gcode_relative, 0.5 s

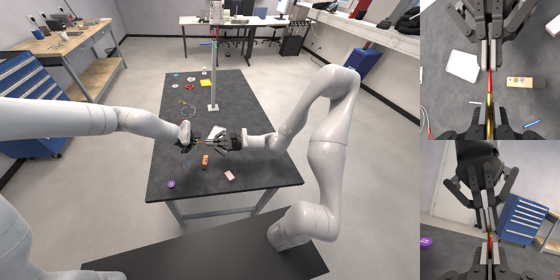R 468 -131 160, 26 96 -1, 91 -24 34, 3. L 477 -50 180, 33 -51 -79, -84 22 -49, 6. Camera 20 -19 704, 64 -16 -75, -24 -97 0

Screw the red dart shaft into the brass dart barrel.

T1 G91 G1 X0.4 Y0.0 Z0.1 A-1.7 B-6.6 C0.1 S14.0
T2 G91 G1 X0.0 Y0.0 Z0.0 A0.0 B0.0 C0.0 S0.0
